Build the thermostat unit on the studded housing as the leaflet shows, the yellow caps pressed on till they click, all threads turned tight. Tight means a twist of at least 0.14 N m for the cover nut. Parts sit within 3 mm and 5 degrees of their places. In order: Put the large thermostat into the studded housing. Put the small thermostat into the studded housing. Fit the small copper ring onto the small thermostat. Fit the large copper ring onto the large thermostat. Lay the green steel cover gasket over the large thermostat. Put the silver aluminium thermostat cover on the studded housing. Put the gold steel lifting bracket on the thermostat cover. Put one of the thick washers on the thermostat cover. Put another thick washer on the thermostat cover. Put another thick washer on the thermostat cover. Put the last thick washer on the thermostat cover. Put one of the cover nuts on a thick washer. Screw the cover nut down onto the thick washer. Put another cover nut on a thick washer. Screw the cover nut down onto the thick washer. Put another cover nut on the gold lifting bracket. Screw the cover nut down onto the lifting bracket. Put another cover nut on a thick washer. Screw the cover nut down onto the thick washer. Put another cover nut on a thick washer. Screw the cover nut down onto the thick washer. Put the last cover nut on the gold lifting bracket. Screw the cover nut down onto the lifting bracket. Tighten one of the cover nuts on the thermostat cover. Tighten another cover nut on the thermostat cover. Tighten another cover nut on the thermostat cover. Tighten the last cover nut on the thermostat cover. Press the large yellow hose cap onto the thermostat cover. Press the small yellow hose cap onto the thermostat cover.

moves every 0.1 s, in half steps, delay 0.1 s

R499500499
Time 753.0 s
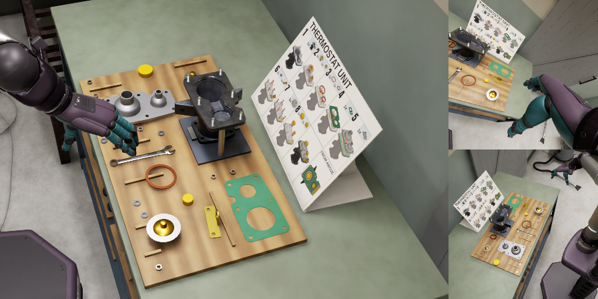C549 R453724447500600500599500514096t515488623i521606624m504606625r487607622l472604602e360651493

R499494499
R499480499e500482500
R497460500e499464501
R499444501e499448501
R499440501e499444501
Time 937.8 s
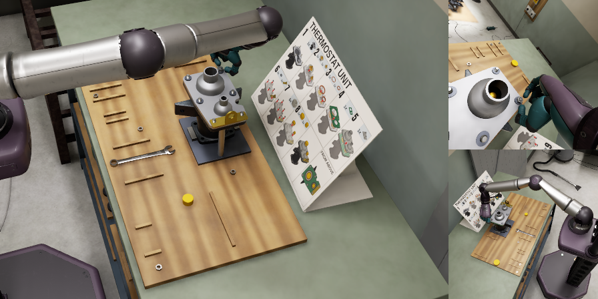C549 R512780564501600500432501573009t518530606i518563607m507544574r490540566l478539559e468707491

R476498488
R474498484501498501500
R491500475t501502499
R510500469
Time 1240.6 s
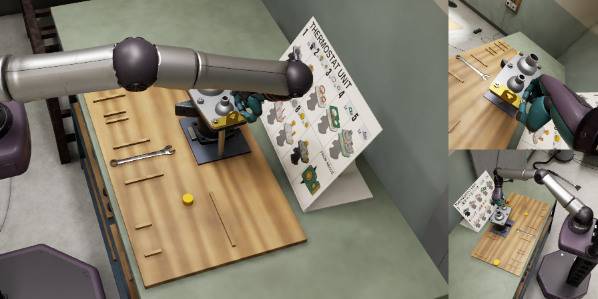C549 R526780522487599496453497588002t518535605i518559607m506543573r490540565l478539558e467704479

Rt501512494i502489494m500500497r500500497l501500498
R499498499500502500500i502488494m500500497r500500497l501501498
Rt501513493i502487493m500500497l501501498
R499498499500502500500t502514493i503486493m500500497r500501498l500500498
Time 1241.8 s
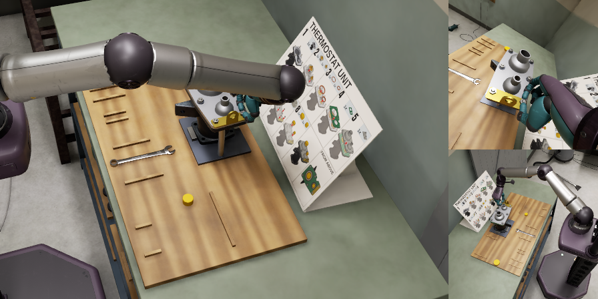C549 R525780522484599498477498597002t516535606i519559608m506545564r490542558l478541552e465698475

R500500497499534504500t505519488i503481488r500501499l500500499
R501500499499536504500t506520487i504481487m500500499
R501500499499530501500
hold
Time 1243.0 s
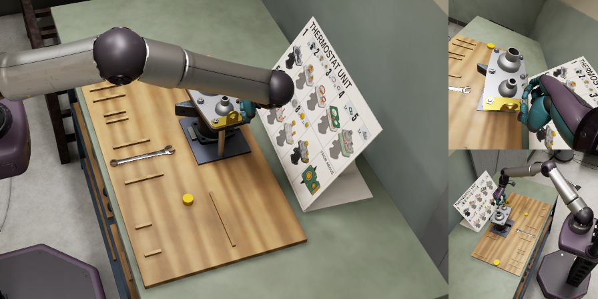C549 R525779522481598501502499600002t515535606i519559608m506545563r489544556l478542551e462692470

hold
hold
hold
R499500499500498500500t504511494i501489494
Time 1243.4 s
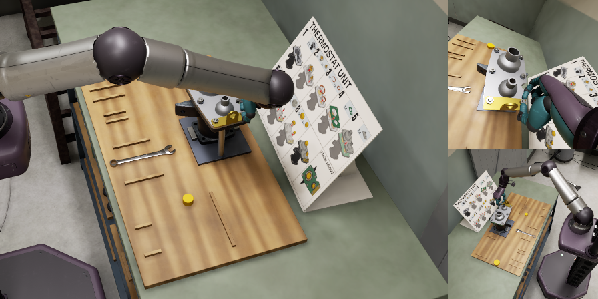C549 R525779522481598501502499600002t516535606i519559608m506545563r489544556l478542551e462691470

R499500499500494500500t499500500i500499500
R499498499500492500500t500498500i500502500
R500498500500490500500t500495500i500504500
R499498499500484497500t500495501i500505500
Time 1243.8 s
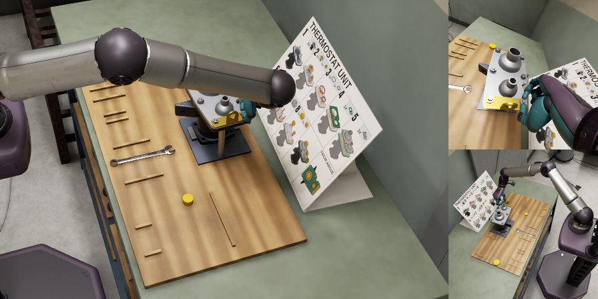C549 R526780522481598501498499600005t515533606i519560608m506545563r489544556l478542551e463693471

R497498500501472496500t500497500i500504500m500500501
R497498500503460494500t501499500i499502500m500499505r500500503l500499501
R496498502503452494500t502500500m500498507r500498506l500499504
R497498503503462497500m500499507r501496505l501498504
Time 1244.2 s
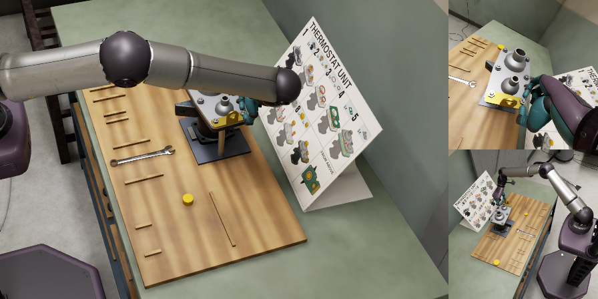C549 R526780522484599498478498598009t516530606i518564608m506543568r490543559l478541552e465697473

Rt501500500m500500506r500498505l501498506
R497498500r500500502
Rr500500502l501499504
Rm500500501r500500502
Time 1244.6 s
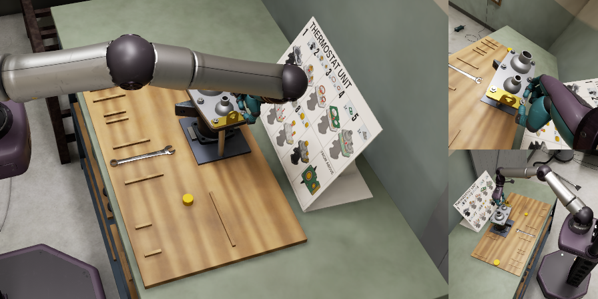C549 R526779522485599497469498595009t517530607i518564608m506543573r490541563l478539558e466699475

hold
Rt501502499i500498499r500500502
R497500500499502499500t501504498i501496498m500500499r500500499l500500499
R496502499499504499500t500502499i500498499m500501500r500500501l500500501
Rt500504499i500497499m500500498r500500499l500501499
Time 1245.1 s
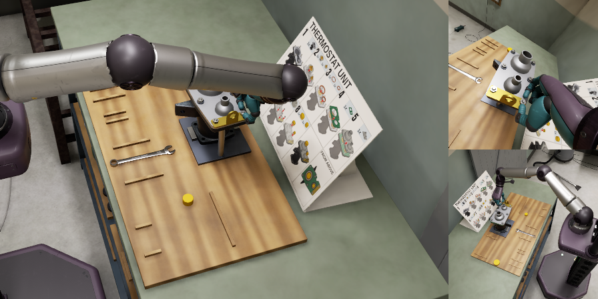C549 R525780522485599497470498595005t518533605i518561607m506543573r490541565l479539559e466699475

R499500499500504500500t500502501i500496501m500500501r500500501l500500501
Rt500502501
Rt500499501i500496501
R497498500500502500500t500503498i500497498
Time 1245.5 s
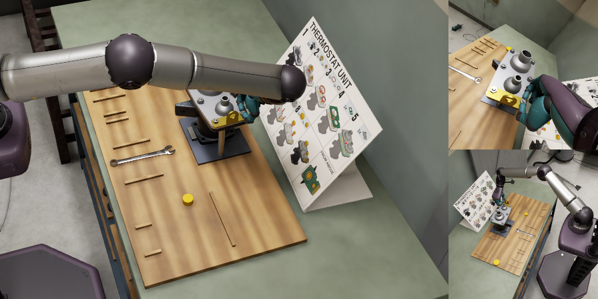C549 R526780522485599497472498596002t518534606i518559608m506543574r490540566l478539560e466699475

Rt501511494i502490493m500500497r500500497l501501498
Rt502519489i504484488
R499498499500502500500t502519488i504483488m500500497r500500497l501500497
Rt502521487i504481487m500500497r500500497l501500497
Rm500500497
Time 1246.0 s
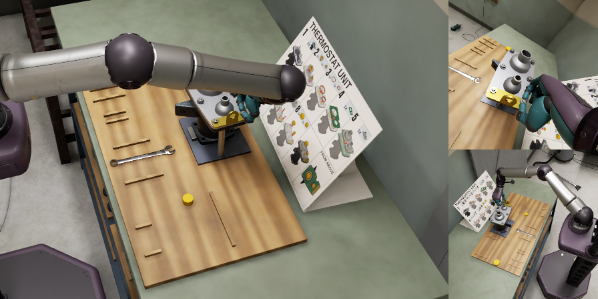C549 R525780522485599497473498596001t518535606i518559607m507543571r490540563l479539557e465698475

R497500500500502500500m500500497r500500497l500500498
R497500500499508501500m500500497r500500497l500500498
R497500500497520503500
R499500499499532504500m500500497r500501497l500501498
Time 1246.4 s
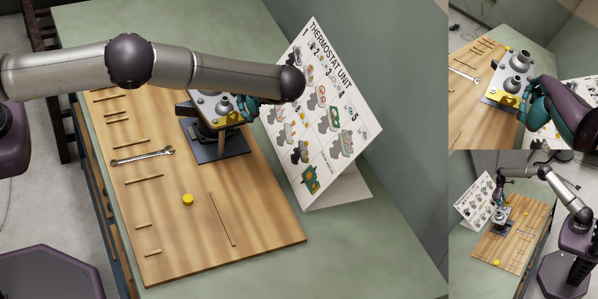C549 R526780522484599497475499597001t518535606i519559608m507543567r490540559l479540554e465697474

R497500497499538504500
R499500499499540504500
R499500499499542504500t504520487i504480486m500501498r500501499l500501498
R499500499499542504500
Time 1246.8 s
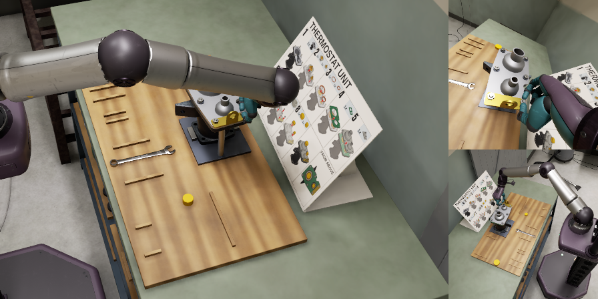C549 R525780522482598500493499600001t516535606i519559608m507543565r490541557l479540552e463694472

R499500499499542504500
R501500499500534503500t507521487m500501499r499501499
R501500499499522501500
R501502499500512500500
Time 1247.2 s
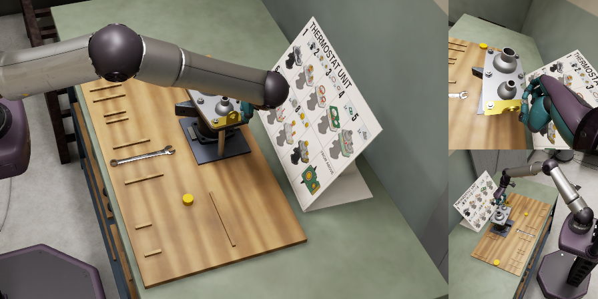C549 R525779522479598504517500599002t513535606i519559608m507545563r490542556l478541551e460688469

hold
hold
hold
hold
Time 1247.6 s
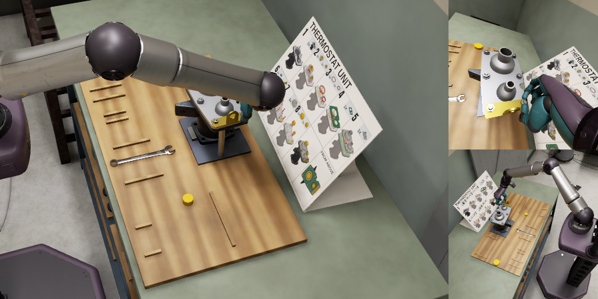C549 R525779522479598504520500598002t513535606i519559608m507545562r490543556l478541551e460687468

hold
hold
Rt510521487r500501500
hold
hold
R499498499500500500500
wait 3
R497498500500500500500t511521487
hold
hold
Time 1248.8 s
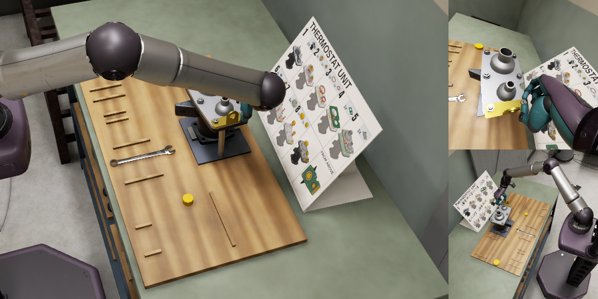C549 R525779522479598504519500598003t514535606i519559609m507545562r490543556l478541551e460687468

hold
R501500499500500500500t506516492i503485491
R504500498499498499500t502505498i501495498
R504500498500494497500t500499500i500501500
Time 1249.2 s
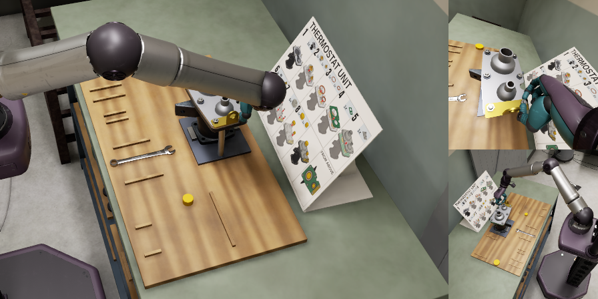C549 R525779522479598504518500598003t516534606i518559609m507545562r490543556l478541551e460688469

R504500498500492497500t500496501i500504500
R501498499500484497500t499495501i500506500
R500498500500476497500t499496500
R497498500500478497500t500499499i499503499m500499504r500498503l500500502
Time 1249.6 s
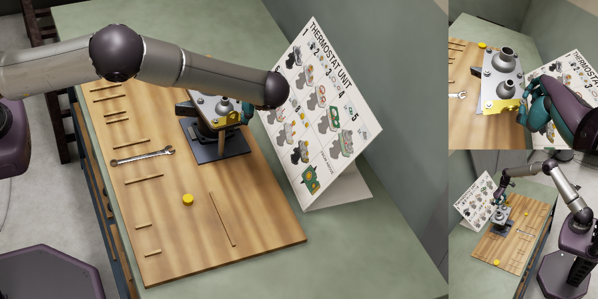C549 R526779522480598502510500599010t516530607i518564609m507545562r490543556l478541551e461689469

Rt501500499i499500499m500498507r500499503l500499503
Rm500499508r500498507l501498506
Rt501500500m500499507r500500504l500499504
Rm500500505r500499503l500500502
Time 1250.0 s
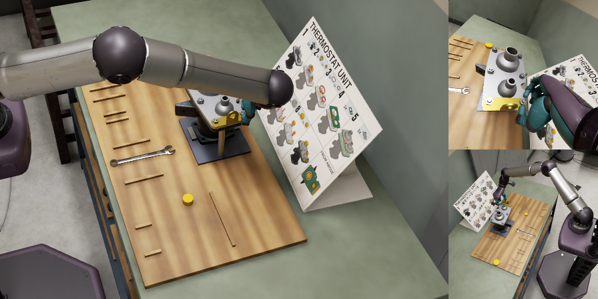C549 R526779522481598501504500600009t517530606i518564608m507543571r490541562l478540556e462691470

Rr500500502l500500502
R497484500
R497460500r500500502
R497432500r500500502l501500502
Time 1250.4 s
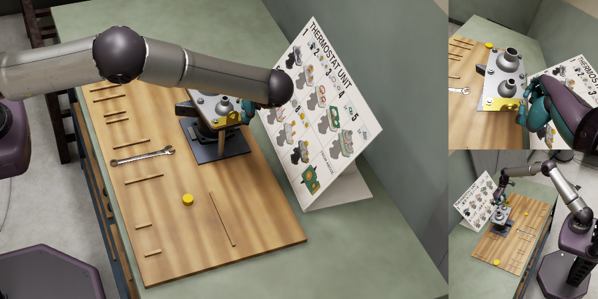C549 R526778522481598501504500600009t517530606i518564608m507543574r490541564l478540558e461690470

R499412499
R497420500r500499501
R499448499r500499501
R497476500
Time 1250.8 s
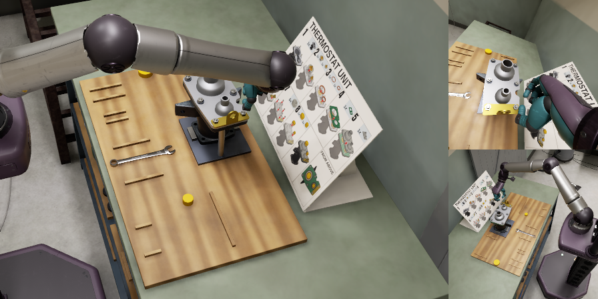C549 R526765522481598501505500600009t517530606i518564608m507543574r490540566l479540559e459684470

hold
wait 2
Rm500500501
Rt501497505i500504506m499500505
Rt501486514i500517515m499505523
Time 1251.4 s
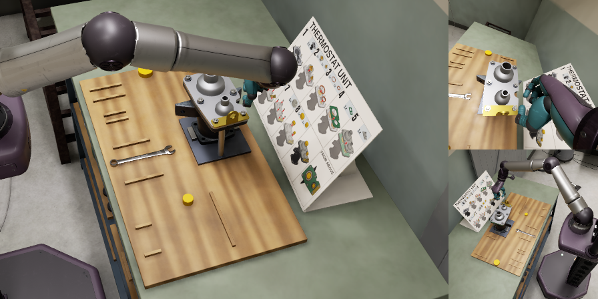C549 R526764522481598501504500600010t517529607i517565609m506543575r490540566l479540559e458683470

Rt501474518i502531517m498528544
Rt499465512i505533509m499552544
Rt499472503i506523501m498554527
Rt497484498m503536507
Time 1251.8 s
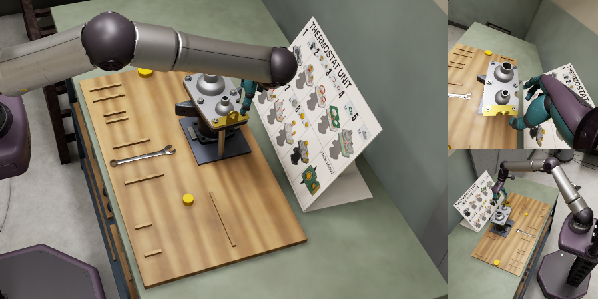C549 R526764522481598501504500600086t517495625i521601625m504588625r490540566l479540559e458683470

Rt498493498i502504499m502518500
hold
hold
hold
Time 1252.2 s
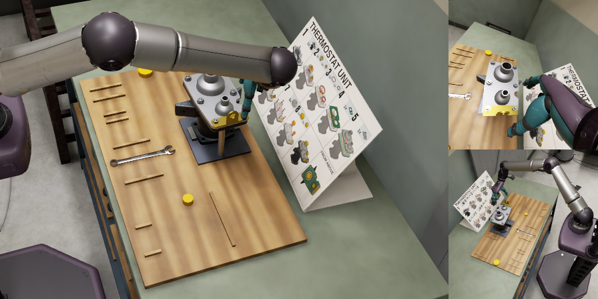C549 R526764522481598501504500600096t515487623i523605624m506606625r490540566l479540559e458683470

hold
R479480522500504500500t500507501i500496501m500496500
R457466545501510499500t500518501i500484501m500488500
R427462583501522493500t500517501m500488500
R404476605504532487500t500514500i500487500m500488500
R389488624506542479500t500507500m500488500
